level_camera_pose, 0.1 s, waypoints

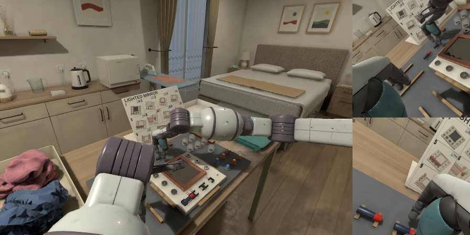R -68 543 714, -1 100 1, -61 -2 79, 16, tips 22 32 153, 23 83 155, 9 54 93. L -108 427 355, 0 100 0, 40 1 -92, 119, tips 21 12 152, 30 -128 154, 6 -128 154. Base. Camera 599, 1 44 90, 100 -2 0
R483636428499600501439498579016t500500500i500500500m500500500 L473607339500600500540501408119t500500500i500500500m500500500 B500500500

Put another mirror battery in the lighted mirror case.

R483640428499600502440498580006t500506500i501490500 L473607339499600500539500408119t501500500
